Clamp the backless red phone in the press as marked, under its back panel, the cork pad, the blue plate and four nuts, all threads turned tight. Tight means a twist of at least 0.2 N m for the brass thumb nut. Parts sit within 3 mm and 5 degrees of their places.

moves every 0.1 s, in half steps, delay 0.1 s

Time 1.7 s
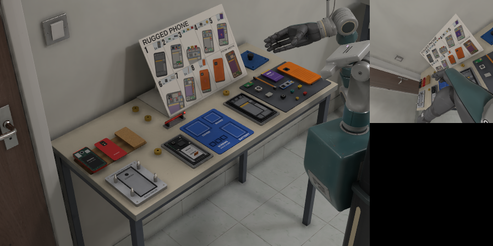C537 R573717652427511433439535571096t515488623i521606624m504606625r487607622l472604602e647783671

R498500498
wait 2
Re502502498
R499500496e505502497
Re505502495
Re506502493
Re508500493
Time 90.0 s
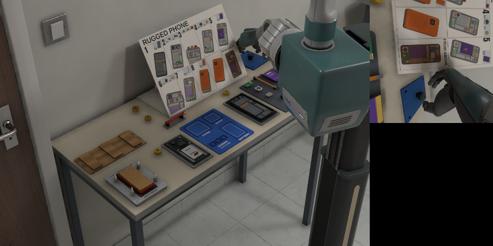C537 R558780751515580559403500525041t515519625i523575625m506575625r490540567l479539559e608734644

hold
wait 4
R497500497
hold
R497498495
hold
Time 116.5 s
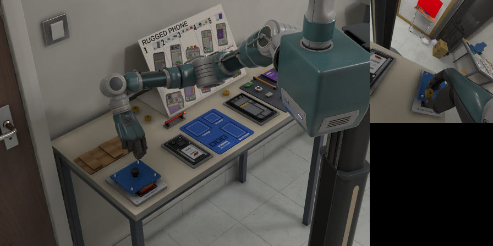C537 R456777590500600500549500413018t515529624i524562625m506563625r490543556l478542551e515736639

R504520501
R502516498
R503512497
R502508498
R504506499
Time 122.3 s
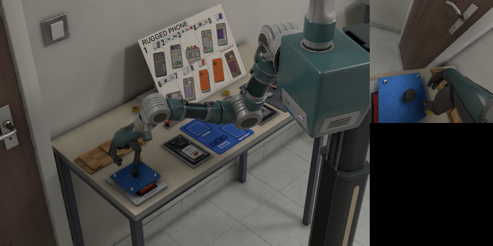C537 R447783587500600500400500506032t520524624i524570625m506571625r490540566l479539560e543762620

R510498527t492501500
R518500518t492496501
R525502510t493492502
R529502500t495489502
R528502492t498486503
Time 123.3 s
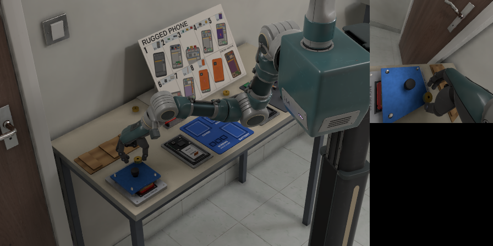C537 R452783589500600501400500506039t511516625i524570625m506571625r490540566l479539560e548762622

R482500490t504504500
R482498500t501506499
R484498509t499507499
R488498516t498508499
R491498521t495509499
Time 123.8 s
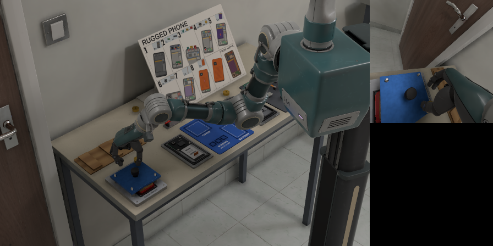C537 R448784587500600500400500506038t520517625i524570625m506571625r490540566l479539560e543762620

R498498526t493509498
R508500528
R519500527t489503499
R527502516t487496501
R530502503t488490502
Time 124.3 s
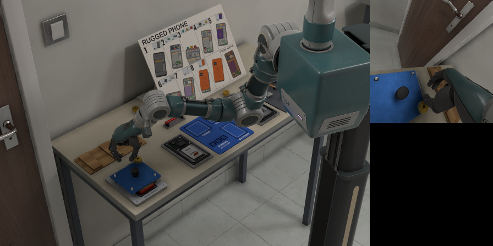C537 R448783592500600500400500507019t518536621i524570625m506571625r490540566l479539560e546761624

R529502490t492486503
R523502480t497485503
R514500474t501487502
R504500474t505491502
R495500476t508496501
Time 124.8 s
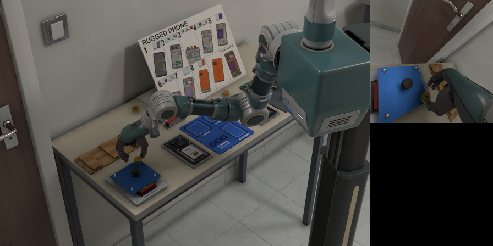C537 R452784590500600501400500506035t505521624i524570625m506571625r490540566l479539560e548762623

R487500483t509501501
R482498490t508505500
R480498498t505507500
R482500506t503510499
R486500515t500511499
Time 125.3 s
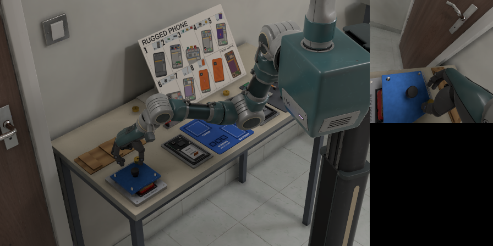C537 R449784586500600501400500506041t517514625i524570625m506571625r490540566l479539560e544762620

R491498523t497511498
R501498525t494509499
R510498527t492507499
R519498525t490502500
R525502516t488496500
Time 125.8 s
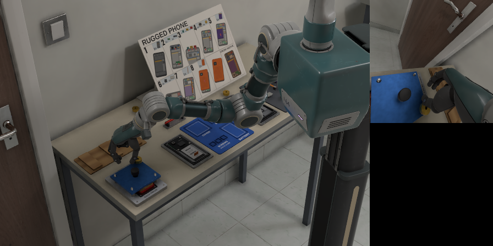C537 R446783590500600500400500507024t523532623i524570625m506571625r490540566l479539560e544762622

R528504502t489490502
R530502492t491485503
R525502481t496482503
R516502475t501482503
R506502473t505486502
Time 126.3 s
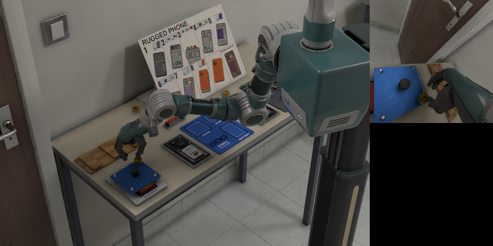C537 R452783592500600501400499507026t505529622i524570625m506571625r490540566l479539560e548762624

R497500475t508493502
R488500481t509499501
R482500490t508502500
R482500500t506506500
R482500508t503508499
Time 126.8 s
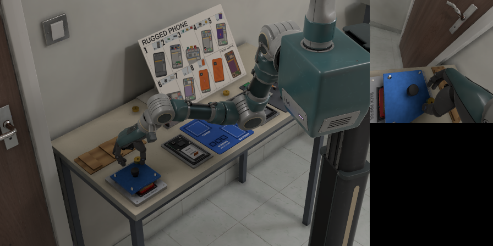C537 R450784586500600501400500506042t515513625i524570625m506571625r490540566l479539560e545763620

R486498515t500509499
R493498521t497510499
R501500525t494509499
R508498526t493509499
R515500526t488509499
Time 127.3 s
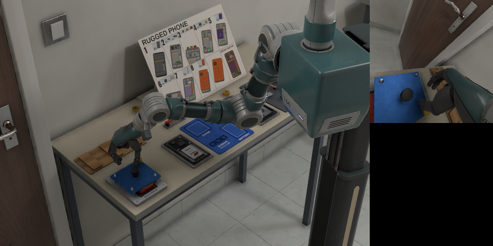C537 R447784589500600500400500506035t528521624i524570625m506571625r490540566l479539560e544762621

R522500521t484506500
R526500514t481502500
R527498508t478497501
R522498501t476491501
R517498496t474487502
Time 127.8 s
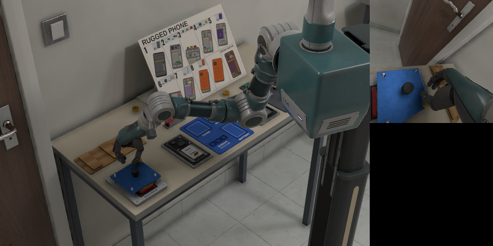C537 R450784589500600499400500507019t530536621i524570625m506571625r490540566l479539560e548762622

R508500492t476483502
R500500492t473483500
R491502496t474488498
R482502498t480497497
R477500501t490504498
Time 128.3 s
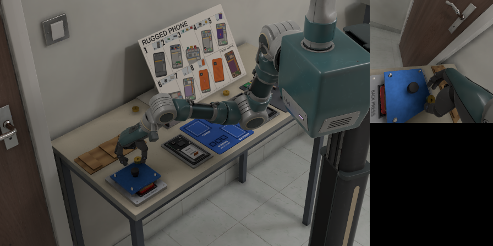C537 R451784587500600500400500507041t505514624i524570625m506571625r490540566l479539560e547763620

R478498505t499509499
R483496513t506515500
R488496516t511519501
R498498516t515520501
R507498516t516517501
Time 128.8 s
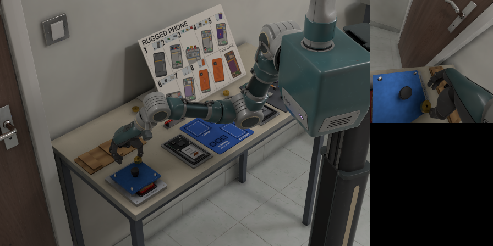C537 R447784590500600501400500506040t495515622i524570625m506571625r490540566l479539560e544762621

R518498512t514511500
R523498507t510505500
R525498497t510500501
R525500491t509494502
R519500490t509489503
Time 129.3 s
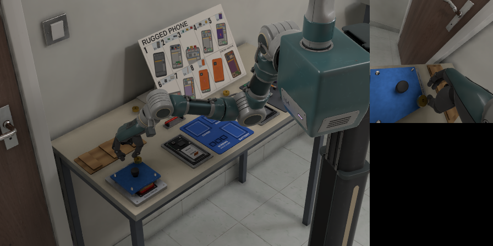C537 R450784593500600501400500506018t511537621i524570625m506571625r490540566l479539560e547762623

Rt509484505
Rt510480505
R511502488t510477505
Rt511475504
Rt513475503
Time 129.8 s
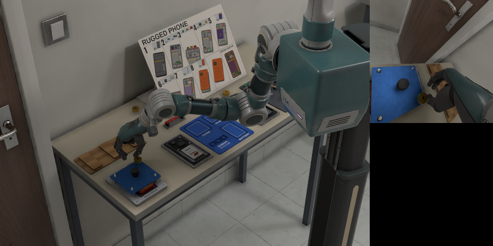C537 R451783593499600501400499506020t512535622i524570625m506571625r490540566l479539560e548762624

Rt515481502
hold
R503500495t496507500
R507498487t491512499
R504498480t491512499
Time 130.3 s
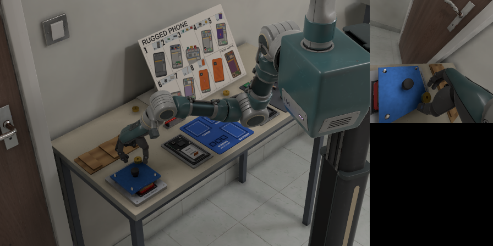C537 R452784590500600501400500506042t522513625i524570625m506571625r490540566l479539560e549762622

R499498477t495508499
R490498481t498507499
R482498488t499508499
R485496486t499508499
R492490482t499509499
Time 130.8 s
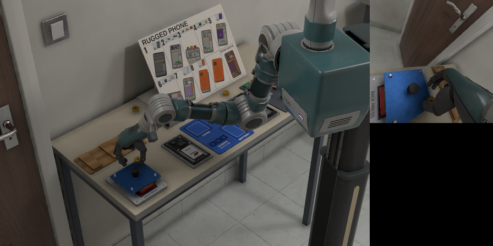C537 R450784586500600501400500506036t516519625i524570625m506571625r490540566l479539560e545763619

R509488488t498508499
R531492501t500501500
R537498517t500497500
R530498529
R517498524
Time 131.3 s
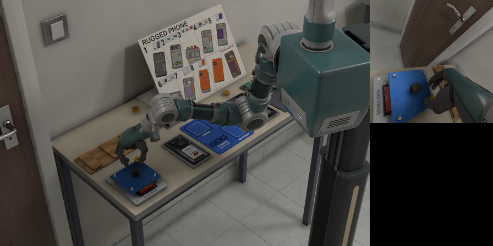C537 R454782586500600501400500506029t514526624i524570625m506571625r490540566l479539560e548763620

R508498512
R504500501
hold
hold
R490504500
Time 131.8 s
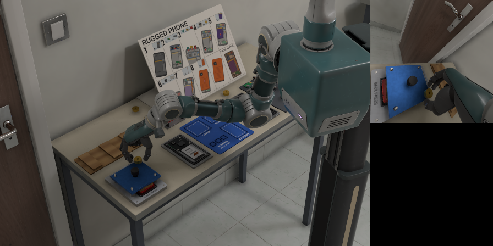C537 R456782589500600501400500506032t514524624i524570625m506571625r490540566l479539560e551763622

R480510498
R479508491
R485502482
R484500482t502505500e480498496
R480500489t503507500
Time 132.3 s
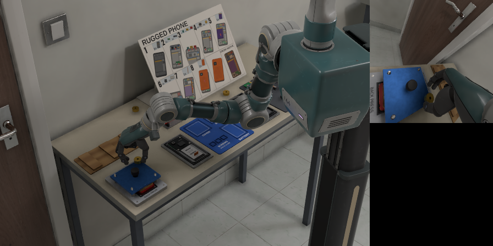C537 R452784588500600501400500506038t513518624i524570625m506571625r490540566l479539560e548763621

R478498499t502509500
R480498508t500510499
R484498517t498510499
R491498523
R500498527t494505499
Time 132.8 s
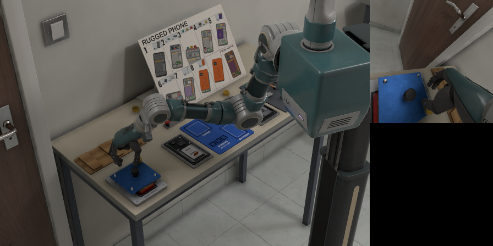C537 R447784587500600500400500506031t521524625i524570625m506571625r490540566l479539560e543762620

R510498527t492501499
R520500519t491497500
R526502510t492492501
R529500500t494488502
R526500492t497485502
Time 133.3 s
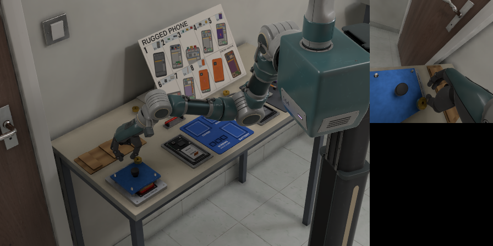C537 R448784593500600501400500506019t513536622i524570625m506571625r490540566l479539560e546761624

R521502480t501484503
R516502475t504486502
R506502473t508490502
R495500474t509496501
R485498482t507501501
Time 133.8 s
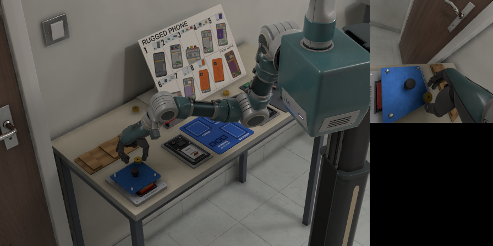C537 R452784589500600501400500506039t510516624i524570625m506571625r490540566l479539560e548762622

R482498490t504503500
R482500500t501507500
R484498509t499508499
R488498516t497509499
R491498521t495510499
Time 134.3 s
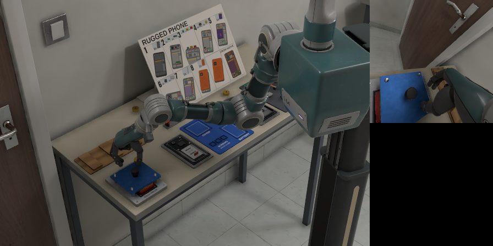C537 R447784587500600500400500506037t520519625i524570625m506571625r490540566l479539560e543762620

R498500526t493508499
R506500528t490509498
R517500526t489506499
R524498520t487499500
R529502507t486492501
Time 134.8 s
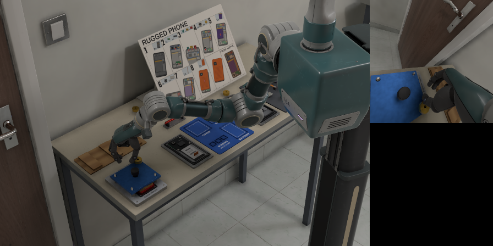C537 R448784592500600500400500507019t520536622i524570625m506571625r490540566l479539560e546761623

R530502492t487486502
R525500481t492482503
R516500475t498483503
R506502475t502487502
R497502475t505492502
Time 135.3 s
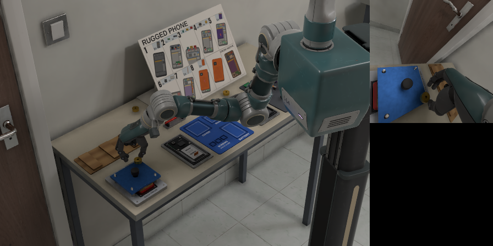C537 R452784591500600501400500506031t503524623i524570625m506571625r490540566l479539560e548762623

R488500481t508498501
R483498486t510502501
R487492483t510507500
R497488479t508511500
R517490489t504509499
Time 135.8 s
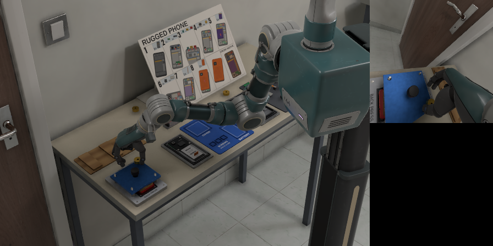C537 R449784585500600501400500506041t514514625i524570625m506571625r490540566l479539560e544763619

R533494507t500505500
R536498524
R526498530t498501500
R516498520
R507500508
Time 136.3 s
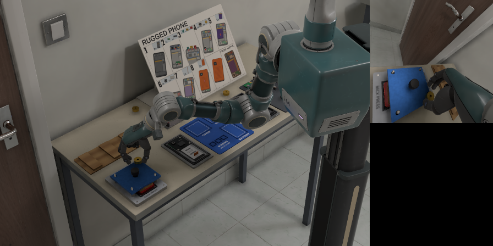C537 R455782588500600501400500506032t516523625i524570625m506571625r490540566l479539560e550763622

hold
hold
hold
R504498499
R504498499500498500500t500501500i500499500m500499500
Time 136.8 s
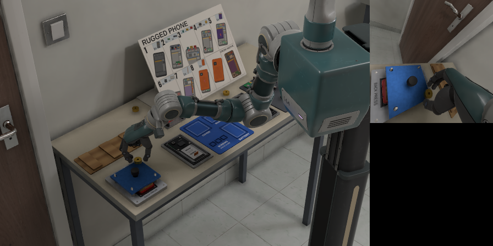C537 R456782589500600501400500506032t515523624i524570625m506571625r490540566l479539560e551762623

R502498498500490500500t500504499i499499500m500498499l500500499
R502500500500480500500t500501500i500499500m500499500l500501500
R502500500500468500500
R502502498500454500500
R500502498498432500500
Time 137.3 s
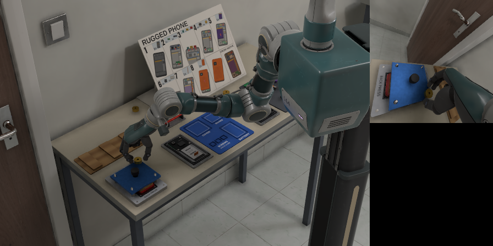C537 R456783589500600501401500488029t515525624i524569625m506570625r490540566l479540560e550761627

R502504498498412500500l500499500
R502504500498400500500
R502502498498398500500e445438562
R500500498498398500500
R503500497498398500500e431464507
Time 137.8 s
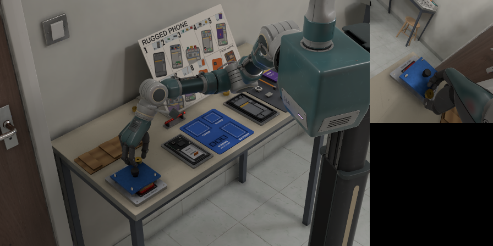C537 R456784589500600501442500418030t515524624i524569625m506570625r490540566l479539560e541746647

R502498498498398500500
R503498497498398498500
R502498498498398498500
R502498498498404498500t499500500
R502496498500430500500
